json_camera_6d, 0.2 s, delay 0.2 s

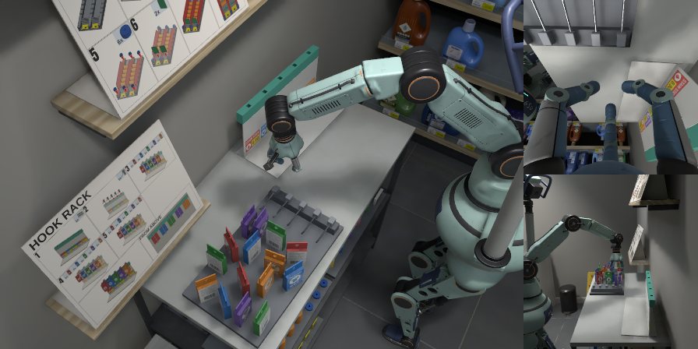R 84 -42 1516, 15 44 89, -44 -77 46, 38, tips 0 -27 146, 23 14 147, -24 13 147. Base. Camera 2184, 0 -62 -79
{"arm": {"position": [0.084, -0.042, 1.516], "rotation": [-0.885, 0.460, -0.073, -0.439, -0.772, 0.459], "gripper": 0.038, "thumb": [0.000, -0.027, 0.146], "index": [0.023, 0.014, 0.147], "middle": [-0.024, 0.013, 0.147]}, "base": [0.000, 0.000, 0.000]}

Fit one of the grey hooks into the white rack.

{"arm": {"position": [0.048, 0.018, 1.555], "rotation": [-0.893, 0.443, -0.081, -0.428, -0.777, 0.462], "gripper": 0.038, "thumb": [0.000, -0.027, 0.146], "index": [0.023, 0.014, 0.147], "middle": [-0.024, 0.014, 0.147]}, "base": [0.000, 0.000, 0.000]}
